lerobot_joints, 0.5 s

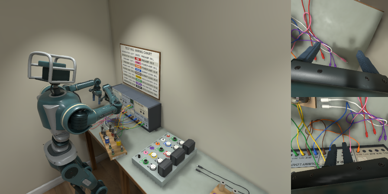R joints 77 -11 -77 65 60 -93 65, 491 135 986, 21 3 -98, -13 99 0, 16. L joints 58 56 -53 82 76 -108 22, 460 394 958, -21 -1 -98, -2 100 0, 98. Torso joints 446. Base. Camera -244 -1115 1779, 60 66 -44, 73 -68 -2
{"right_j1.pos": 76.5, "right_j2.pos": -11.1, "right_j3.pos": -77.4, "right_j4.pos": 64.8, "right_j5.pos": 60.3, "right_j6.pos": -92.6, "right_j7.pos": 64.6, "right_grip.pos": 15, "left_j1.pos": 58.0, "left_j2.pos": 55.8, "left_j3.pos": -52.8, "left_j4.pos": 82.1, "left_j5.pos": 75.8, "left_j6.pos": -108.0, "left_j7.pos": 21.5, "left_grip.pos": 89, "t1.pos": 445.9, "forward.pos": 0.0, "left.pos": 0.0, "turn_left.pos": 0.0}

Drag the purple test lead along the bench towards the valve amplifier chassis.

{"right_j1.pos": 70.9, "right_j2.pos": -16.1, "right_j3.pos": -83.4, "right_j4.pos": 58.1, "right_j5.pos": 57.8, "right_j6.pos": -85.3, "right_j7.pos": 65.3, "right_grip.pos": 15, "left_j1.pos": 58.0, "left_j2.pos": 55.8, "left_j3.pos": -52.8, "left_j4.pos": 82.2, "left_j5.pos": 75.8, "left_j6.pos": -108.0, "left_j7.pos": 21.5, "left_grip.pos": 89, "t1.pos": 445.4, "forward.pos": 0.2, "left.pos": 0.0, "turn_left.pos": 0.0}
